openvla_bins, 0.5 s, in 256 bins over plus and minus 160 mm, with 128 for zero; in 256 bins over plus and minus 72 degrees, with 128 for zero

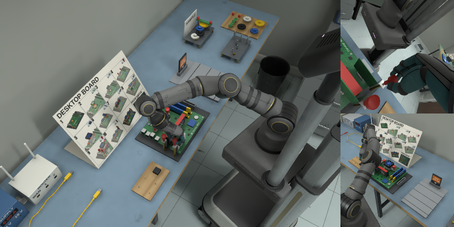R 19 104 1210, 1 60 80, 94 26 -20, 14, tips 12 24 104, 20 50 106, 4 51 105. Base. Camera 1157, 0 -61 -79

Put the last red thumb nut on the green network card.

128 132 132 128 128 128 0 128 128 128 128 128 128 128 128 128 128 128 128
